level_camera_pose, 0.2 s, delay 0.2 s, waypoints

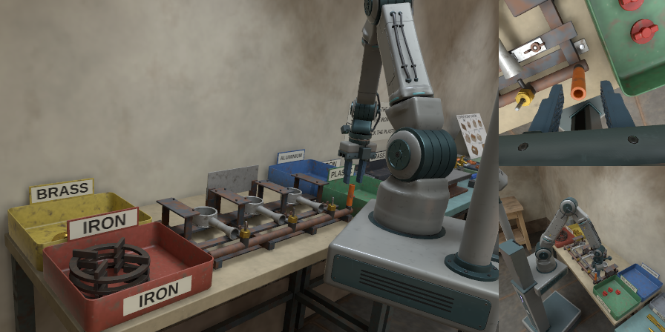R 364 361 1287, 1 100 1, 92 -1 40, 40. Base. Camera 470, 2 26 97, 100 -9 0
R591590572501600501592499540040 B500500500

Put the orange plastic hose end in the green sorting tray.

R591601570500600501592500539040
